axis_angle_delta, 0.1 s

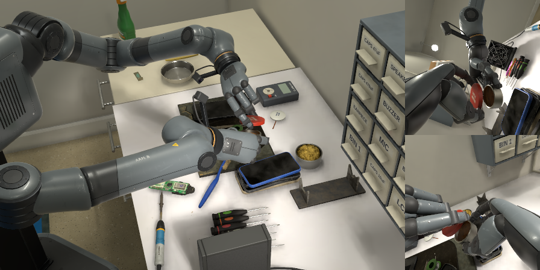R 586 325 123, -20 74 -64, 98 17 -11, 27, tips 15 16 123, 26 74 125, 6 45 64, -13 42 57. L 578 358 165, 71 -14 -70, -33 81 -49, 34, tips 16 -11 124, 26 -78 125, 6 -45 64, -14 -43 57. Camera 997 -496 947, -41 63 -66, 86 50 -6

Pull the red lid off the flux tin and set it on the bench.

right position: 0.0 0.0 0.0; rotation: 0.36 -0.62 -0.70 0.1; gripper: 1.2; thumb: 0.4 2.4 -0.5; index: -0.2 -2.4 -0.7; middle: 0.0 0.0 0.0; ring: 0.0 0.0 0.0
left position: 0.0 0.1 0.0; gripper: 1.9; thumb: 0.5 -2.5 -0.4; index: -0.2 2.2 -0.5; middle: 0.0 0.0 0.0; ring: 0.0 0.0 0.0
